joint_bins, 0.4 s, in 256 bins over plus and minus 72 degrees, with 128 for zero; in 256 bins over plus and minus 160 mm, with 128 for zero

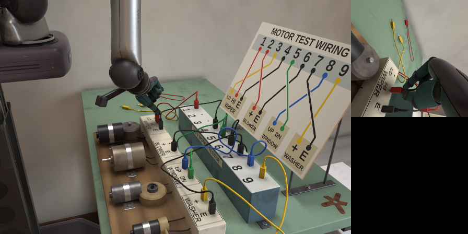R joints 33 56 -13 122 -95 -65 -39, 383 -91 101, 55 7 -83, 7 99 13, 0, tips 15 39 124, 19 53 126, 7 44 68, -10 40 60, -21 40 55. Torso joints 800. Base. Camera 148 -930 489, 30 85 -43, 94 -33 0

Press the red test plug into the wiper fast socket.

128 132 129 127 130 128 126 0 128 128 128 128 128 128 128 128 125 128 129 126 128 128 126 128 128 128 128
